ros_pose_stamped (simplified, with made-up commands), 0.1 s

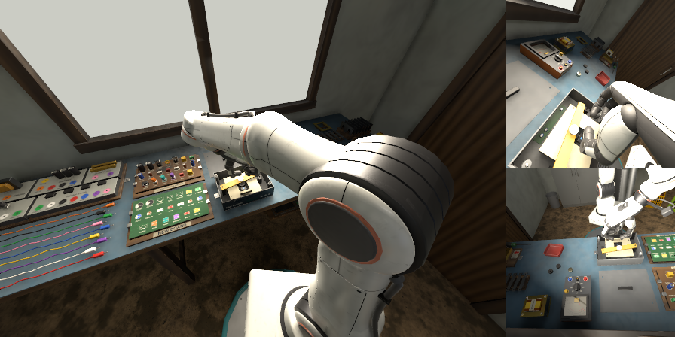R 485 232 96, -1 1 -100, 46 -89 -1, 12, tips 24 43 155, 25 91 157, 8 62 106, -14 57 93, -31 56 84. Base. Head 4 45. Camera 21 163 606, 70 5 -71, 8 -100 0
pose: {position: {x: 0.4848, y: 0.2318, z: 0.0964}, orientation: {x: -0.971, y: -0.237, z: 0.004, w: 0.005}}
gripper: {position: 0.0119}
thumb: {thumb_x: 0.0243, thumb_y: 0.0431, thumb_z: 0.1550}
index: {index_x: 0.0253, index_y: 0.0905, index_z: 0.1568}
middle: {middle_x: 0.0084, middle_y: 0.0620, middle_z: 0.1058}
ring: {ring_x: -0.0143, ring_y: 0.0571, ring_z: 0.0935}
little: {little_x: -0.0306, little_y: 0.0557, little_z: 0.0844}
base: {forward: 0.0000, left: 0.0000, turn_left: 0.000}
head: {pan: 0.076, tilt: 0.794}

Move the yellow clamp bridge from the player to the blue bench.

pose: {position: {x: 0.4848, y: 0.2389, z: 0.0866}, orientation: {x: -0.963, y: -0.271, z: 0.004, w: 0.004}}
gripper: {position: 0.0140}
thumb: {thumb_x: 0.0243, thumb_y: 0.0415, thumb_z: 0.1549}
index: {index_x: 0.0253, index_y: 0.0920, index_z: 0.1569}
middle: {middle_x: 0.0083, middle_y: 0.0619, middle_z: 0.1059}
ring: {ring_x: -0.0137, ring_y: 0.0575, ring_z: 0.0936}
little: {little_x: -0.0303, little_y: 0.0557, little_z: 0.0845}
base: {forward: -0.0001, left: 0.0000, turn_left: 0.000}
head: {pan: 0.077, tilt: 0.794}
